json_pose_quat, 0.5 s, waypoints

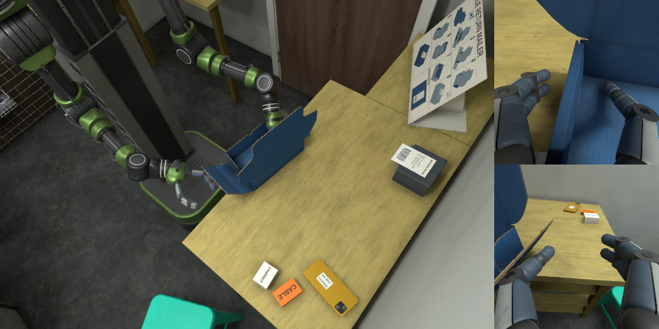R 533 -171 917, 97 1 -24, 5 -98 17, 67, tips 0 -41 145, 12 43 147, -12 43 147. L 629 207 843, 76 4 -65, -3 -99 -10, 76, tips 0 48 146, 12 -45 147, -12 -46 147. Base. Camera 1059 -353 1913, -42 30 -86, 75 64 -14
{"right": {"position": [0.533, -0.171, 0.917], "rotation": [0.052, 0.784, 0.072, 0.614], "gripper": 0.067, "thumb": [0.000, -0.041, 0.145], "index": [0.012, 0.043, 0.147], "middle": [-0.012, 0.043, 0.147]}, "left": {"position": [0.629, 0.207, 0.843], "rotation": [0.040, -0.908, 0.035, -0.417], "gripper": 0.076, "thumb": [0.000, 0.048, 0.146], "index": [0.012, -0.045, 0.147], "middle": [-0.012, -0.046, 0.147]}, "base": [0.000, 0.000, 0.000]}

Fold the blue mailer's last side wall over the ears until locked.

{"right": {"position": [0.584, -0.086, 0.947], "rotation": [-0.133, 0.886, 0.048, 0.441], "gripper": 0.075, "thumb": [0.000, -0.049, 0.145]}, "left": {"position": [0.629, 0.207, 0.835], "rotation": [0.049, -0.909, 0.040, -0.411], "middle": [-0.012, -0.045, 0.147]}}
